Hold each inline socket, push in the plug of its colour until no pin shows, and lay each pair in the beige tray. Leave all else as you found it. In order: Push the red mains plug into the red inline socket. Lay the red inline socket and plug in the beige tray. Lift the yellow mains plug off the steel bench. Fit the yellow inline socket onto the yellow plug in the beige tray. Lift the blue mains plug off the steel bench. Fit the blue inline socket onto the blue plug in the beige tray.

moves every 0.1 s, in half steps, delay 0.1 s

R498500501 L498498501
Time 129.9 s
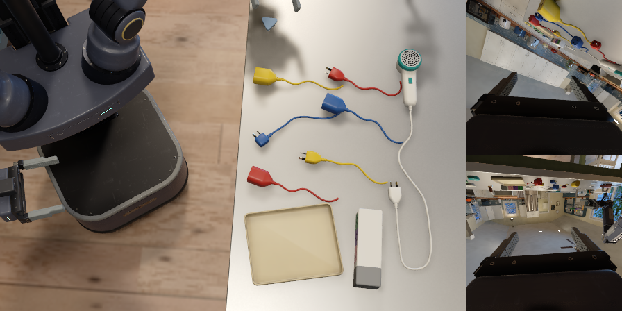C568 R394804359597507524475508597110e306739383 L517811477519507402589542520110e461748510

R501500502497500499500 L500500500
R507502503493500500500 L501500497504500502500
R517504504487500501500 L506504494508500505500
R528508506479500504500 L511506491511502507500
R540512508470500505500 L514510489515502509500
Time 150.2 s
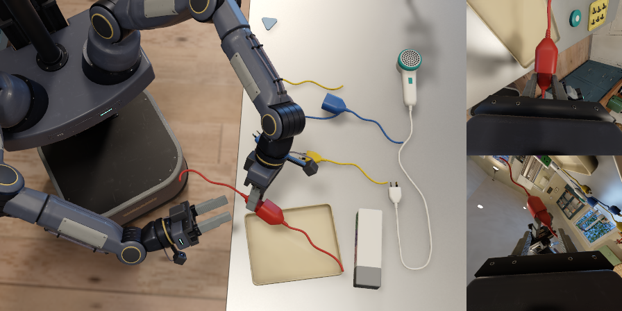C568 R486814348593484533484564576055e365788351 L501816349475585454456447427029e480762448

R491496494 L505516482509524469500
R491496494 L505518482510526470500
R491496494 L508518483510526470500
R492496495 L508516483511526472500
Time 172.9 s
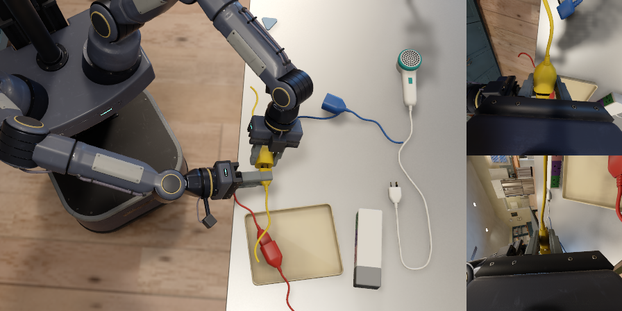C568 R510816366594528517472596495019e382772371 L506820376474591467596528502039e470748453

R498500523502496499500 L495496496
R497500518
hold
R499498513
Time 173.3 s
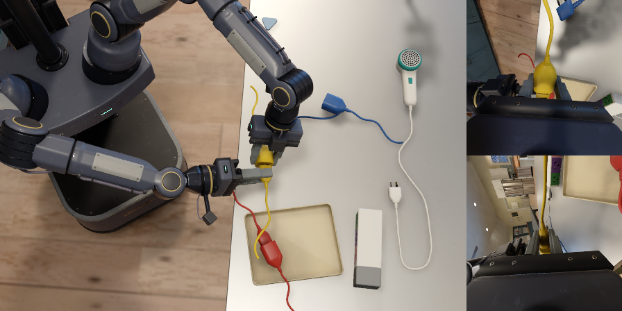C568 R510816367594528517472596495019e382772371 L506820376474591467596528502039e470748453

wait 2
R500500519501496502500
R500502526503494501500
R500502531
R501502535503494501500
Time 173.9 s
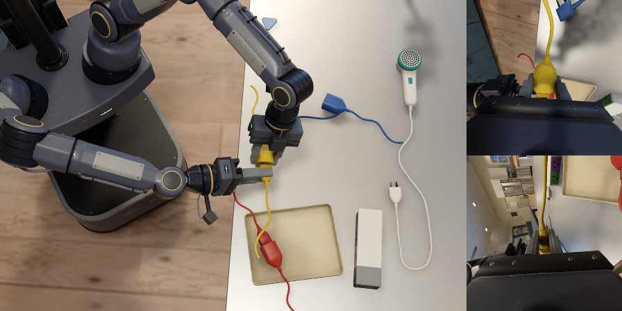C568 R510817368594528518472596495019e382772371 L506820377475591467596528502039e470748453

R501502539503492501500
R502504544
R501504547504490500500
R502504548
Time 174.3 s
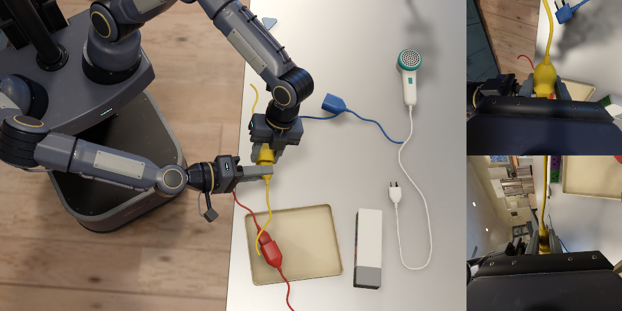C568 R510817369594528518472596496019e382772371 L506821378475591468596528503039e470748454

R500504542
hold
hold
hold
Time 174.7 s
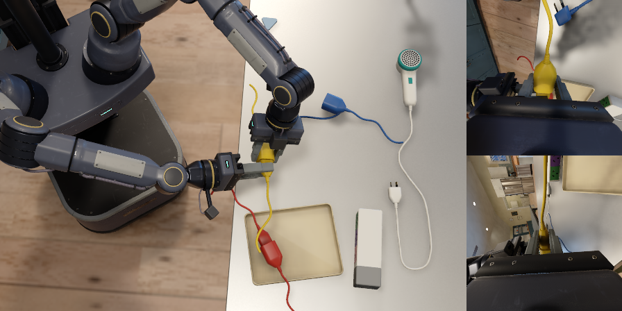C568 R511817371594528518472596496019e382773371 L506821378475592469596528503039e470748454

R497502525501492502500
R496500512501494502500
R493498500498496501500
R492498491498500501500
R492498484498502501500
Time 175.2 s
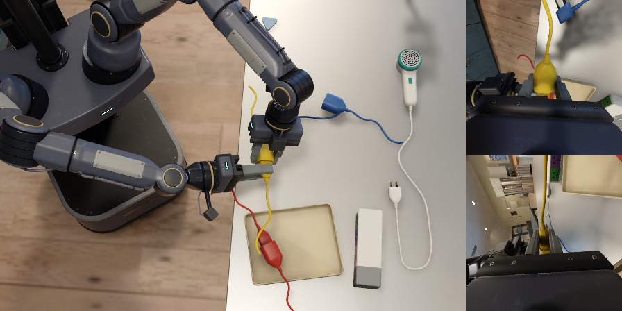C568 R510817369594529518472596495019e382772371 L506821377474591468596528503039e470748453

R491498478498502501500
R492498479
hold
hold
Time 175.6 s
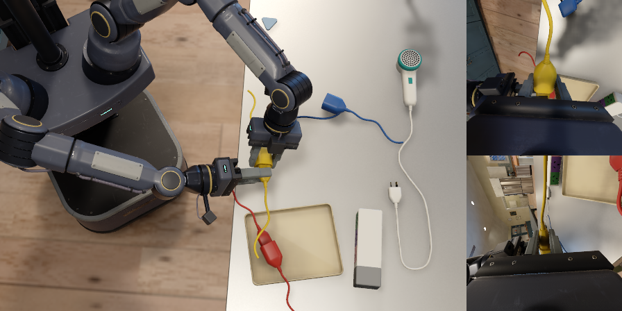C568 R509816367594529518471596494019e382771371 L505820375474591467596528502039e470749453

hold
R497498502500500500500
hold
hold
R495498496
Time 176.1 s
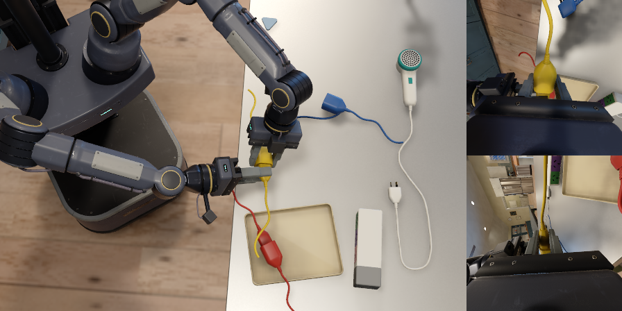C568 R509816368594529518471596494019e382771371 L505820375474591467596528502039e470749453

hold
R497498502
R497498502
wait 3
R496498500500500500516
hold
hold
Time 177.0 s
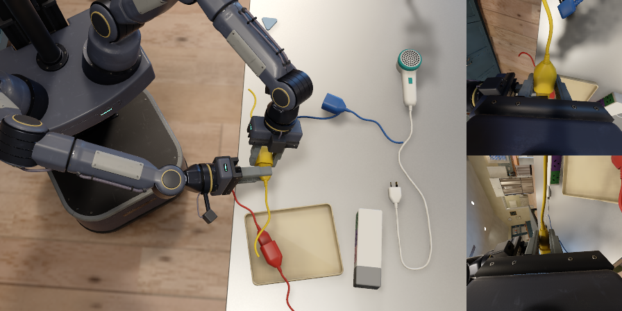C568 R510816368594529518472596494019e382771371 L505820376474591467596528502039e470748453

hold
R496498500
hold
R493496497
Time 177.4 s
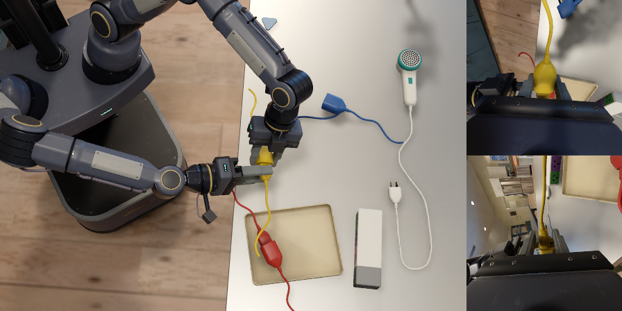C568 R509816368594529518471596494035e382771371 L506820376474591467596528502039e470748453

R484496486500502500500
R470492479
R453486482500502500500
R440480488 L497498499
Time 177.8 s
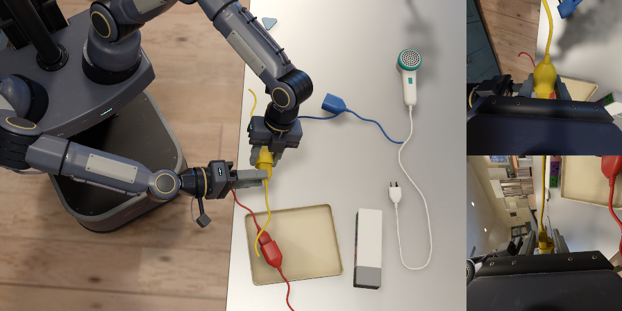C568 R506816365594529517471596494035e379770370 L506820376474591467596528502039e470748453

R432476489 L500500493501498497500
R434478489 L504502481502494496500
R448482492 L513506461505490490500
R466490495 L522512441508486486500
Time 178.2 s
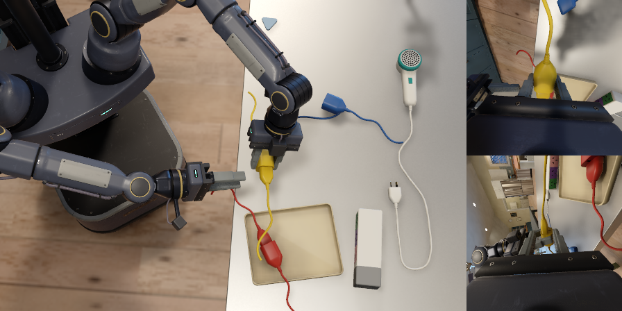C568 R493811363594529516471596494035e367764364 L507821373477592467596526505039e470749452

R483494499 L529518423512482481500
L535522412512478478500
L535522409511478476500
L532524416510480478500
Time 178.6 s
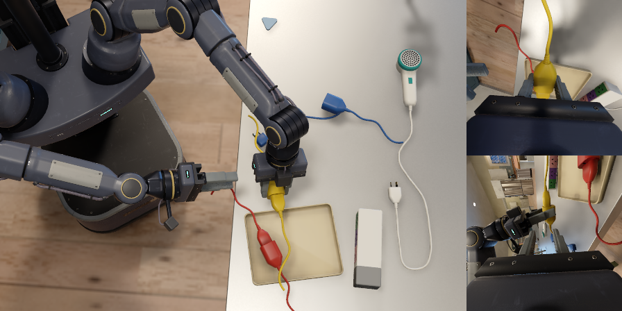C568 R490811362594529517471596494035e363762363 L513825357493596473597512519039e469756437

L526532432506484480500
L519544448503488486500
L512552471502494492500
L507558484
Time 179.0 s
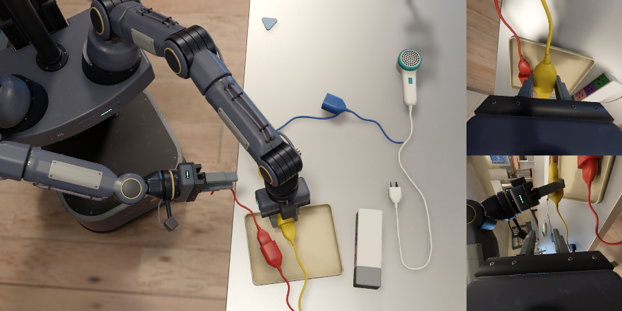C568 R490810362594529517471596494035e363762363 L518833343507597477596500529039e467769421

L503554493499498498500
L501548497
L497534499
L496522500
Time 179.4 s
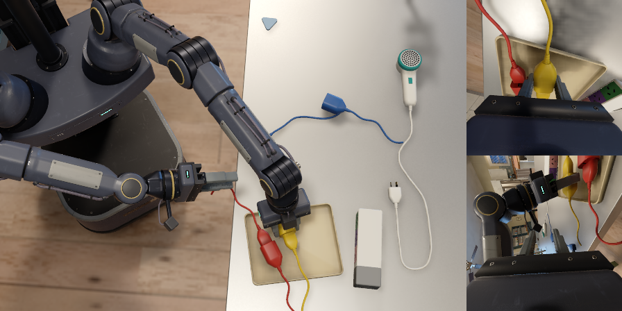C568 R490810362594530517471596494035e363762363 L519844341508597477595499531039e468775418

L498510501
L498506501500500500510
L497500502500500500509
L497498502
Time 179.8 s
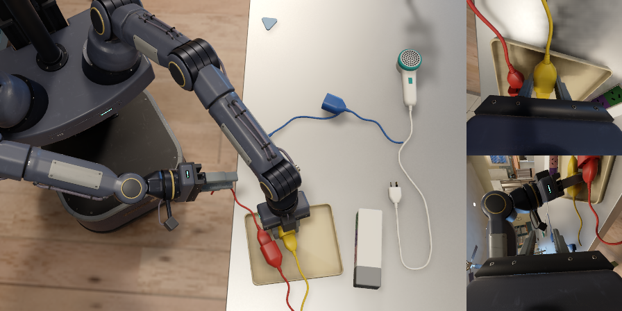C568 R490811362594529517471596494035e363762363 L519847341508597477595499530042e469776417

hold
hold
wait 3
L497490502
L496478505
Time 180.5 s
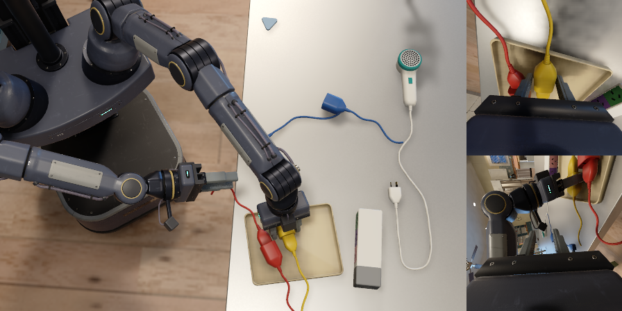C568 R490811362594529517471596494035e363762363 L519847341508597477595499530048e469776417

L495458508
L493442511500502500500
L491440520502506499500
L491446531503512498500
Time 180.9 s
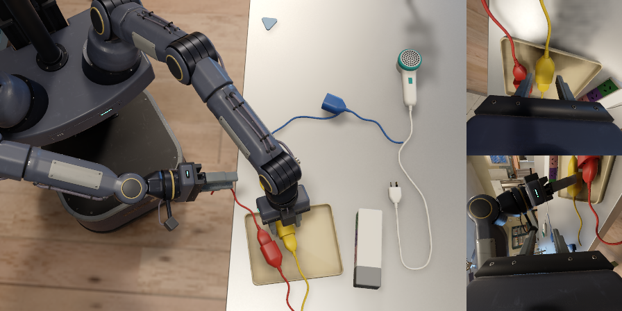C568 R490811362594529517471596494035e363762363 L519838343508597477596499529048e468772419

L492464548505522497500
L491480560508530497500
L489496568510534496500
L488502571511538495500e506464548
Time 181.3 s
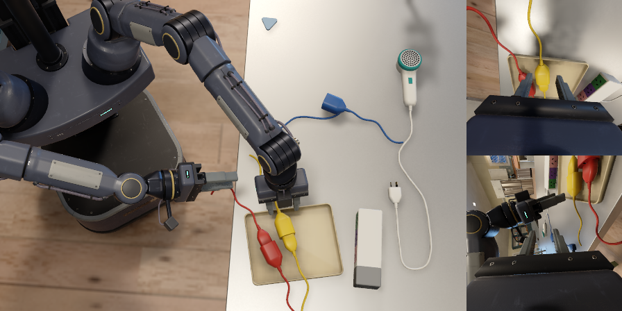C568 R490810362594529517471596494035e363762363 L517832353506598480599496513048e467763426

L487504574510540496500
L489504573510540496493
L487504574511538498500
L488504576511540498487
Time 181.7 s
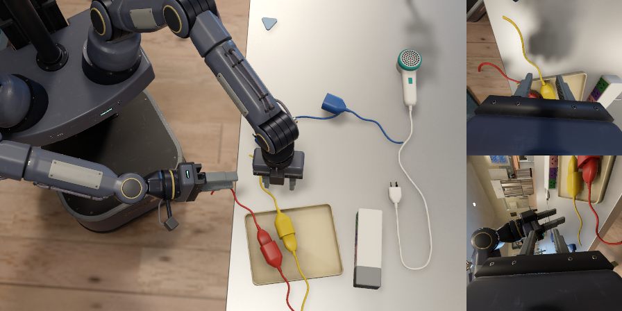C568 R490811362594529517471596494035e363762363 L516833368505599485598493484048e468754437

L489504573509540499500
L490504575509540499500
L487504574509538499500
L487504574510538501500
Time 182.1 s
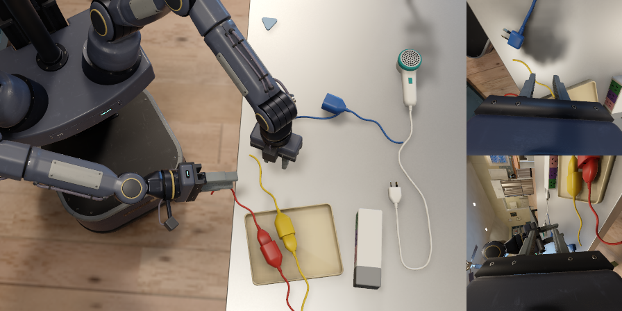C568 R490811362594529517471596494035e363762363 L514834383502600491590494456035e468749446

L487504574508540502500
L490504575508540502500
L490502567507536500500
L489502559507532500500
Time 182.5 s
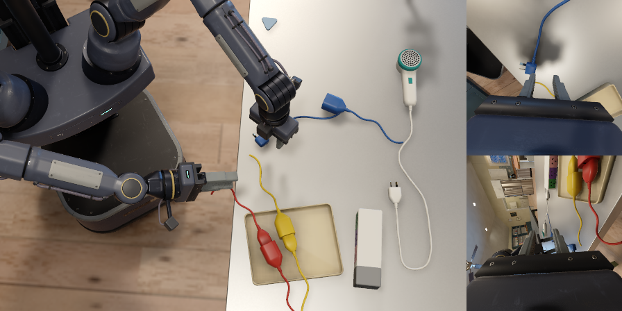C568 R490811362594529517471596494035e363762363 L512836398500600496574498433035e467745455

L492500540506522501500
L494500528504514502500
hold
L496498505500502500500
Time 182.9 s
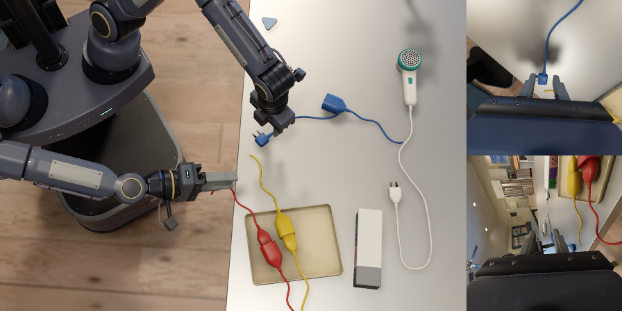C568 R490811362594529517471596494035e363762363 L511836406499600499564500423035e466743460

hold
hold
L497504499
L497512499
L498526501
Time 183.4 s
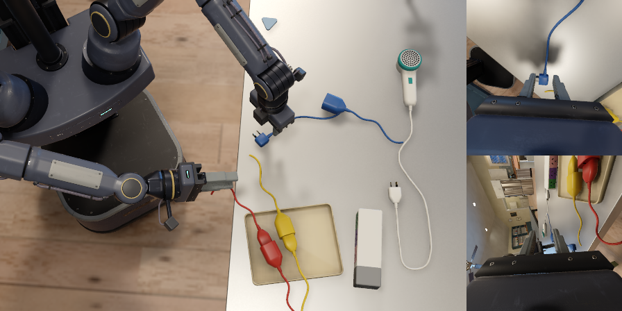C568 R490811362594529517471596494035e363762363 L511837406499600499563500423035e466743460

L498536501
L498544501e520518490
L498542501e519518493
L498530501
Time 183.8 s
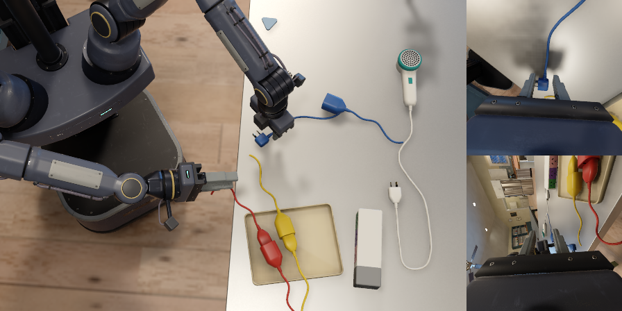C568 R490811362594530517471596494035e363762363 L511844406499600499563500423035e468745458

L497518499
hold
L498502501
hold
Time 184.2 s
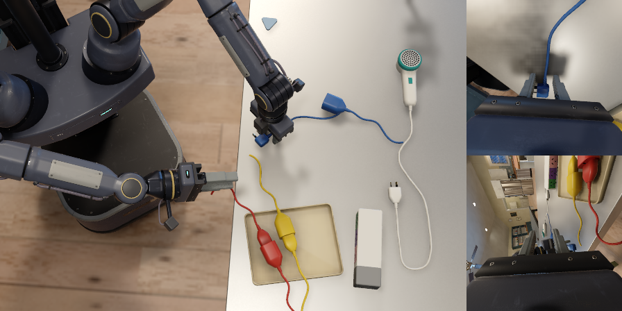C568 R490811362594529517471596494035e363762363 L511849406499600499563500423035e470747457

L498498501500498500465
hold
hold
hold
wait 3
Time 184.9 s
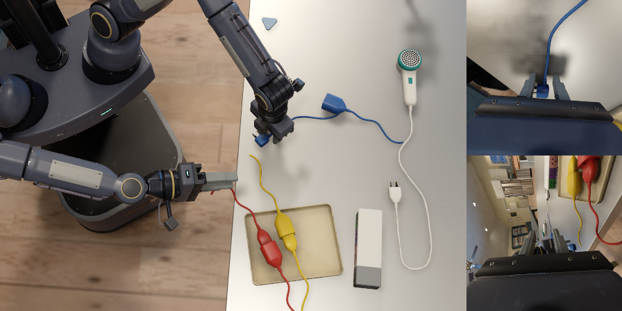C568 R490811362594529517471596494035e363762363 L512849406499600499564500423035e470747457

hold
hold
hold
hold
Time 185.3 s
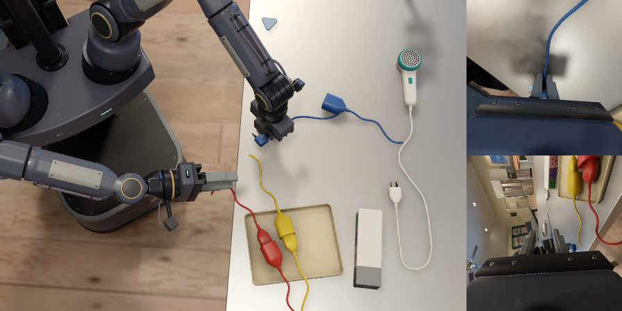C568 R490811362594530517471596494035e363762363 L512849406499600499564500423007e470747457

hold
L498490501
L498480501
L497462499499502498500
R497498502497498499500 L496450498
R496498505494496499500 L496442493494506499500
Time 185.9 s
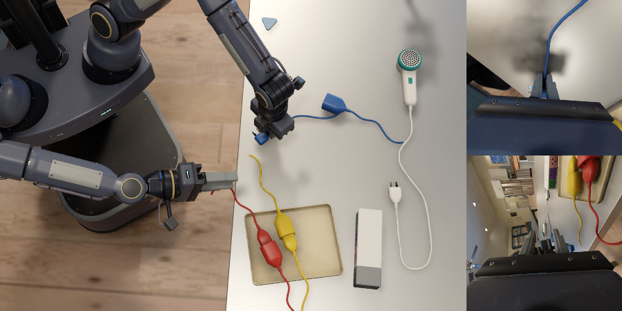C568 R490811362594530517471596494035e363762363 L512845406499600499564500423007e469746458

R496498509491492496500 L496446490491512496500
R495500515488486496500 L497456483485520495500
R495500518485482495500 L495464477481524493500
R495500518482482495500 L494472475479526492500
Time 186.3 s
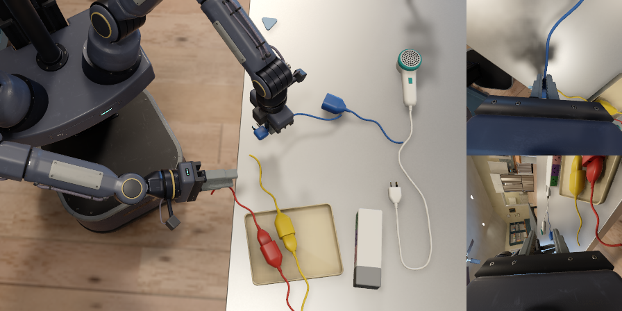C568 R490811364593529521473595487035e363763363 L511835404501600493557493418007e465742463

R496500519481480493500 L494472475478528490500
R494498520480480491500 L496474474478528490500
R494498520480478491500 L496474474479528489500
R494500520481478493500 L495472473478528488500
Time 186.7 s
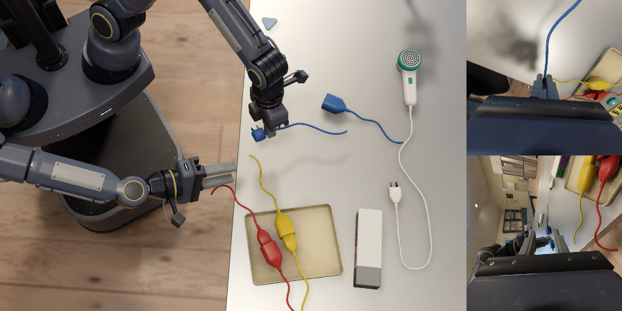C568 R489811368591528529480594471035e364764362 L511830399504597477540478411007e463740468

R494500520481480493500 L495472473477528486500
R494498520482480490500 L493472474479528485500
R494498520482480490500 L496470474479526485500
R496500519484480489500 L496472474479526482500
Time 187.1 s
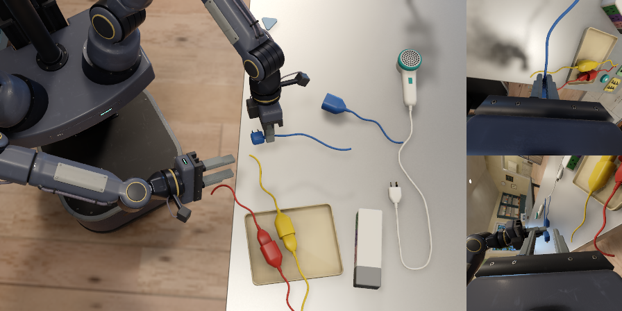C568 R489811372588528539491590456035e365766362 L510824393506592461518461410007e462739472

R494500520484480489500 L496472474479526482500
R495500518484482489500 L493474478482522483500
R493498516486484490500 L493478481484518486500
R496498512490488492500 L496482486486514490500
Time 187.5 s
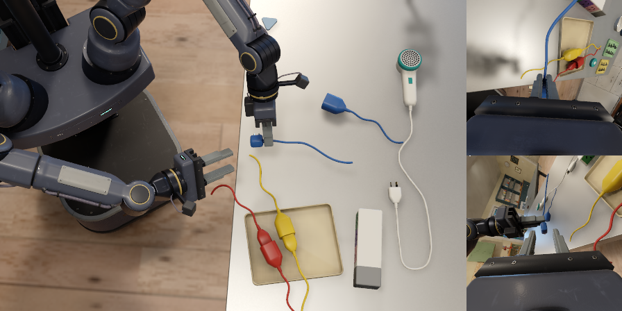C568 R488811375584527548504584446035e367768361 L510819388509585448497448415007e460738476

R495500508495492496500 L497488492491510494500
hold
L496496498
hold
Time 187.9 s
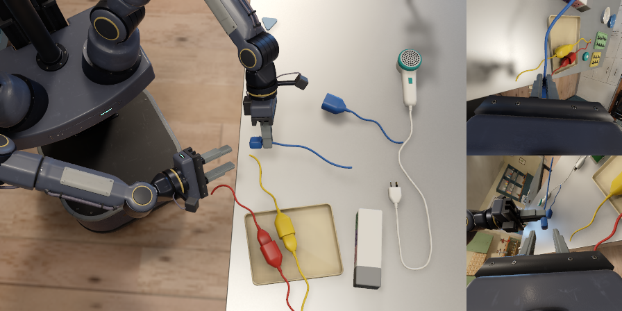C568 R488812377582526552511581442035e367770361 L509817385509581442488443419007e460738477

hold
hold
R502498503497500499500
R508502509
R521506518499502498500
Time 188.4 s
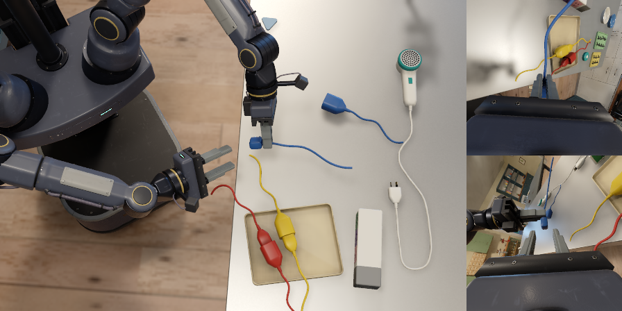C568 R488812377582526552511581442035e368769361 L509817385509581442488443419007e461738477

R529510524
R536510527499502498500
R536510527
R536510527
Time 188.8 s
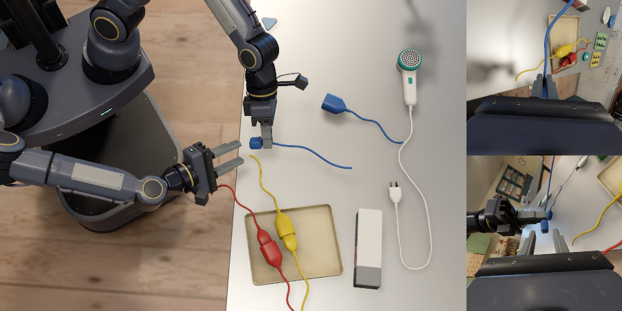C568 R494813381582526551511580441035e373772363 L509817385509581442488443419007e461738477

R531510523
R527508521
R521506515
R515502512
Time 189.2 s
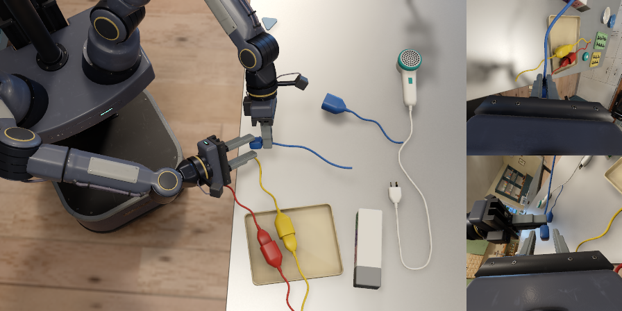C568 R502816386582526550511580441035e379776366 L509817385509581442488443419007e461738477

R507502507
R502500503
hold
hold
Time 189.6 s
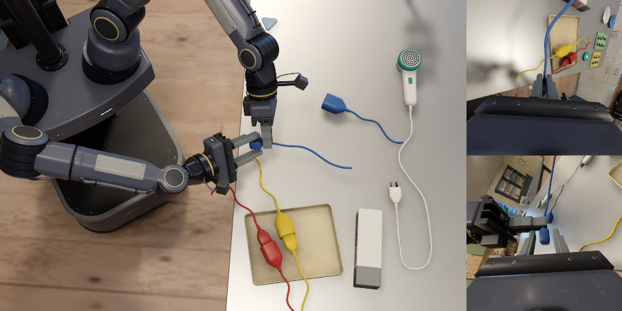C568 R504817388582526550511580441035e382777368 L509817385509581442488443419007e460738477

R497498502500500500465
hold
hold
hold
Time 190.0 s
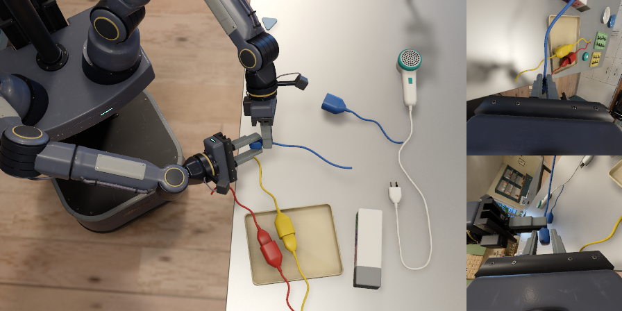C568 R504817388582526550511580441020e382777368 L509817385509581442488443419007e461738477

hold
hold
hold
hold
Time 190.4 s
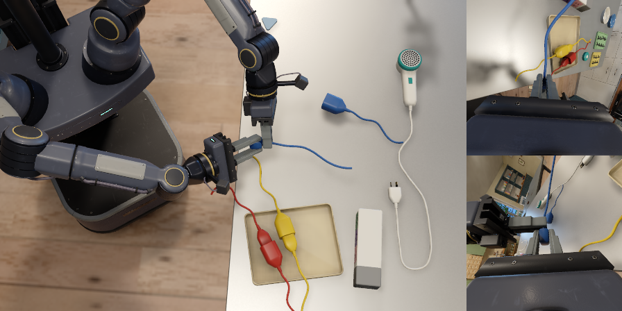C568 R504817388582526550511580441019e382777368 L509817385509581442488443419007e460738477

hold
hold
L497498502499500498516
hold
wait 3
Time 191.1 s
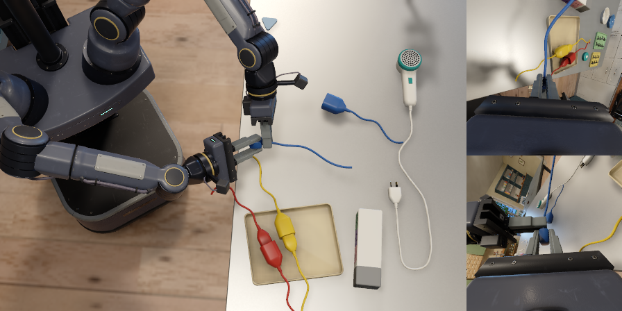C568 R504817388582526550511580441019e382777368 L509817385509580441488442419010e460738477

hold
hold
L498492504
L496484509
L495468522
